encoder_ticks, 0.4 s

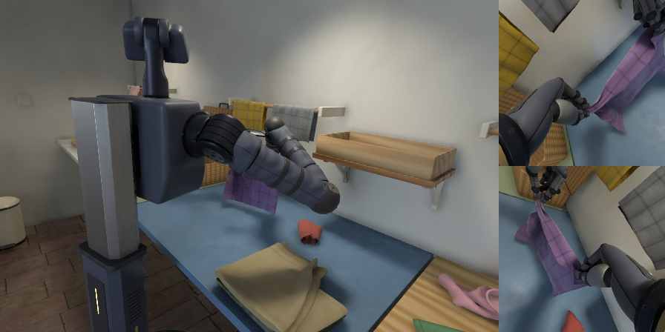R joints 45 45 -35 131 50 -90 29, 480 -159 244, 10 -2 -99, 88 46 8, 0, tips 13 45 124, 21 48 125, 2 53 127, -12 47 122, -28 49 110. L joints 77 40 -75 121 49 -77 55, 514 69 241, 10 -1 -100, -91 41 -9, 0, tips 15 -37 125, 23 -51 126, 5 -52 126, -13 -47 122, -28 -49 110. Torso joints 726. Base. Camera -486 -649 556, 82 50 -27, 53 -84 5
2557,2561,1647,3533,2611,1029,2383,0,13,45,124,21,48,125,2,53,127,-12,47,122,-28,49,110,2920,2504,1197,3425,2607,1171,2671,0,15,-37,125,23,-51,126,5,-52,126,-13,-47,122,-28,-49,110,726,0,0,2048

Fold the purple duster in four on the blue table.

2557,2561,1647,3533,2611,1029,2384,0,19,78,107,19,32,117,5,39,120,-12,47,122,-28,50,110,2920,2504,1197,3425,2607,1171,2671,0,20,-75,106,19,-32,117,5,-41,120,-13,-47,122,-27,-50,110,726,0,0,2048
